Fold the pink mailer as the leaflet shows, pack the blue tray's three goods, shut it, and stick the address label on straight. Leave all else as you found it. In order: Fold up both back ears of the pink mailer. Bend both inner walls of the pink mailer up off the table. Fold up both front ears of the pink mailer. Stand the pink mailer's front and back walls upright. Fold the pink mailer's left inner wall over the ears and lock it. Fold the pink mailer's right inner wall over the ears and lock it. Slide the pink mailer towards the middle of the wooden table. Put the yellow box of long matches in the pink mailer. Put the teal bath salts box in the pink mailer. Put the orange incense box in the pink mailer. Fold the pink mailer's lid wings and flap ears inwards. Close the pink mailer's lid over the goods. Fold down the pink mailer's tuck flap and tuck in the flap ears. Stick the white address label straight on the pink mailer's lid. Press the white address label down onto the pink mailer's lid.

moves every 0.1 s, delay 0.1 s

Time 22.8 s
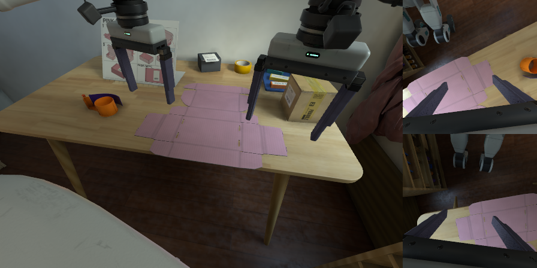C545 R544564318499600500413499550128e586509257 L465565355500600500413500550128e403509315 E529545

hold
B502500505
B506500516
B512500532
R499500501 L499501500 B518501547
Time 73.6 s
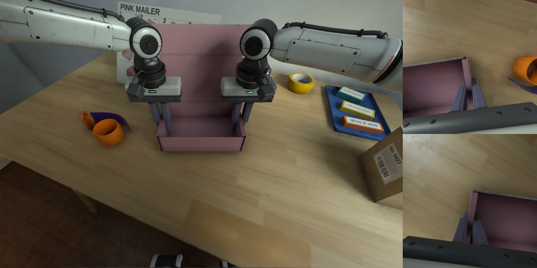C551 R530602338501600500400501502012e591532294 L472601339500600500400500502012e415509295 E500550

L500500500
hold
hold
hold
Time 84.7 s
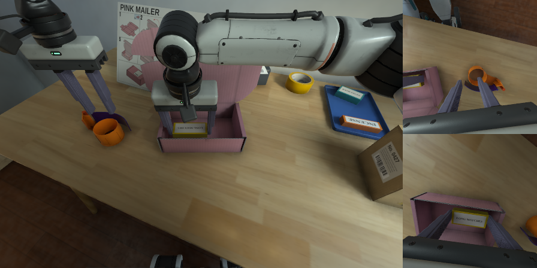C550 R492594328501598520400500502098e566525301 L434576334500600500400500502044e387503275 E500550

R500524500
R501517500
R501510500
R500503500500500500508
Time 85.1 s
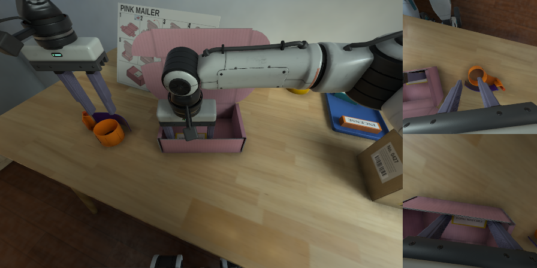C550 R492604329500598521400500502098e566531301 L434576334500600500400500502044e387503276 E500550

R500500500
hold
hold
R500497500
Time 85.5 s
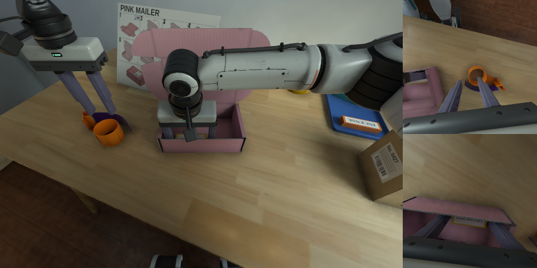C550 R492604329500598520400500502106e566532301 L434576334500600500400500502044e387503276 E500550

R500484500
R500469500
R501456500
R506451501500500499497e505472495
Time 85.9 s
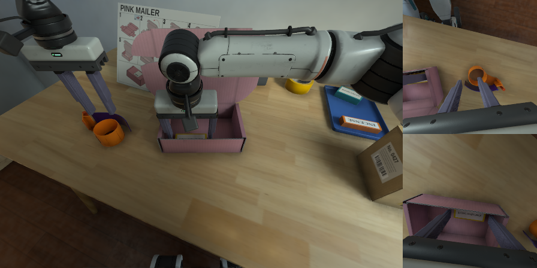C550 R492595329500598521400500502106e566528301 L434576334500600500400500502044e387503276 E500550

R526463503502503499500
R547480505503506499496
R560492506503507499500
R563497507503508498497
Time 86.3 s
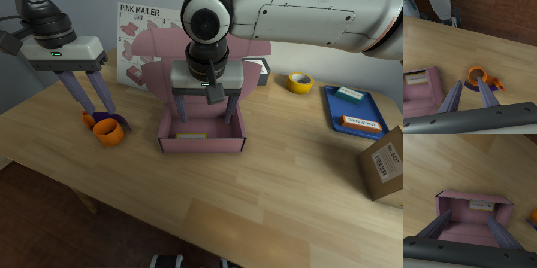C550 R507581330502597524400500507102e576519298 L434576334500600500400500502044e387503275 E500550

R564499506503508497500e548500481
R564500506503508498500e547500477
R564499507503508498500e545502474
R564499507503507498500e541504472
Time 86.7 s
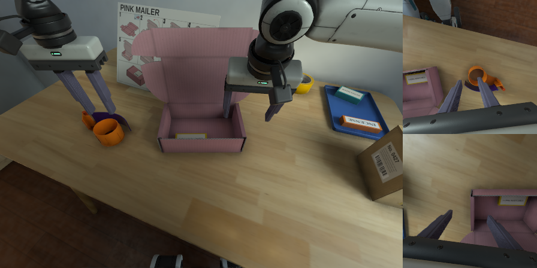C550 R535580332507596528402502519099e598520289 L434576334500600500400500502044e387503275 E500550

R563499507503507498500
R563499508503508498500
R562500513504509497500
R561501519504509497500
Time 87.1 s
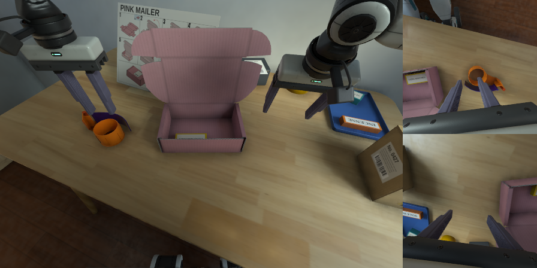C550 R563580335513594532405503530099e616523275 L434576334500600500400500502044e387503276 E500550

R558502525504509498500e515505481
R556502531504510498500e510503487
R555501534505510497500e506503492
R555503535505510497500
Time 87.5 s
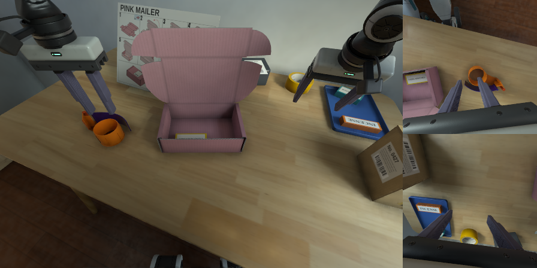C550 R589581346521591535410504544099e623526266 L434576334500600500400500502044e387503275 E500550

R554502536505510497500
R553502536505509497500
R553502536506509498500
R553502536506510498500e492500511
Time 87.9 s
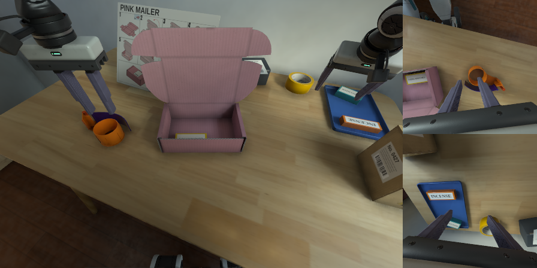C550 R614582361529588537418504557099e623528267 L434576334500600500400500502044e387503275 E500550

R553503536505510497500
R552502536506509497500
R549507533506509498500
R545511531505509498500
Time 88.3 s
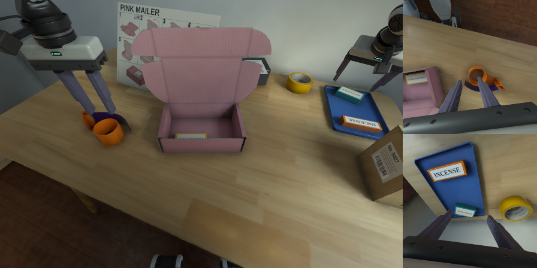C550 R638583375538584538427501569099e618529273 L434576334500600500400500502044e387503275 E500550

R531517523504506498500e478508523
R514523513
R504517506
hold
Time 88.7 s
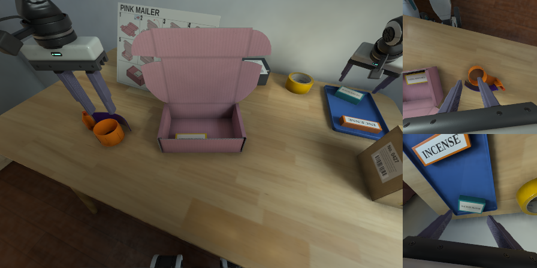C550 R650592383542582538432500574099e610533282 L434576334500600500400500502044e387503276 E500550

hold
R499500500
R500501500
R500506500
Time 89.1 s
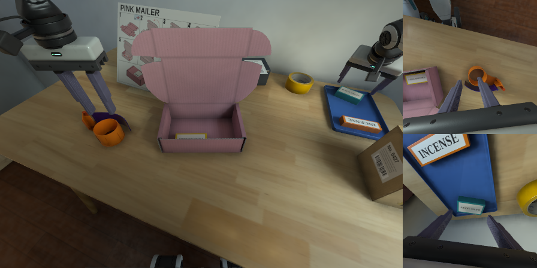C550 R650592383542582539432500574099e610534283 L434576334500600500400500502044e387503275 E500550

R500513500
R500517500
R500517500
R500515500
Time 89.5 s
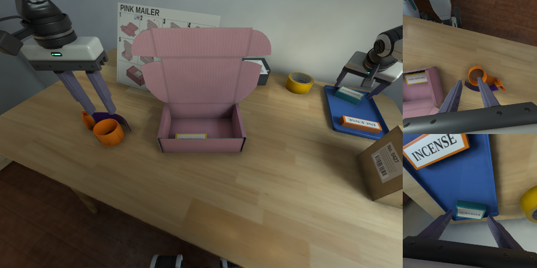C550 R650598383542582539432500574099e610536283 L434576334500600500400500502044e387503275 E500550

R500514500
R499509500
hold
hold
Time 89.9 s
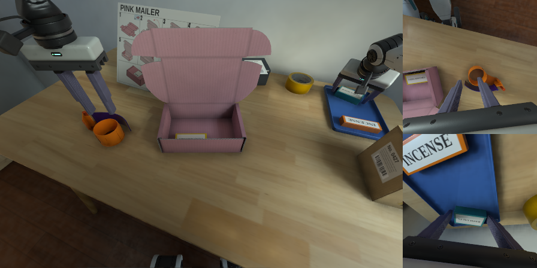C550 R650603383542582539432500574099e609539283 L434576334500600500400500502044e387503275 E500550

R500500500500500500497
R500500500500500500496
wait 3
R500500500500500500497
hold
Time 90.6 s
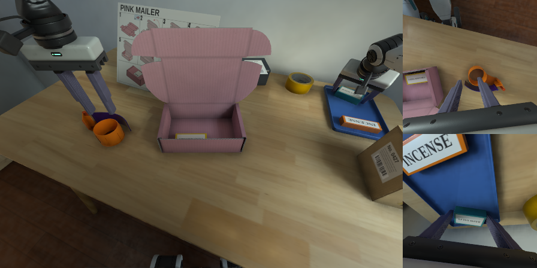C550 R650603383542582539432500574095e609539283 L434576334500600500400500502044e387503275 E500550

R500500500500500500497
hold
R500500500500500500497
hold
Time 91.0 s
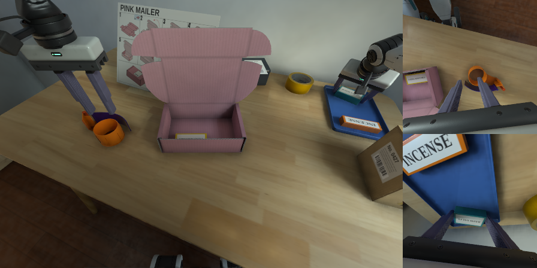C550 R650603383542582539432500574089e609539283 L434576334500600500400500502044e387503275 E500550

R500500500500500500497
hold
hold
R500499500500500500497
R500489500
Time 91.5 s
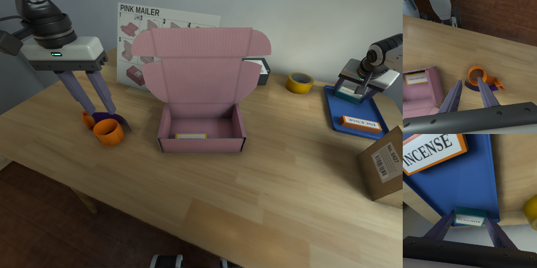C550 R650603383542582539432500574084e609539283 L434576334500600500400500502044e387503275 E500550

R500476500
R499464498
R498458495e507478493
R497461494
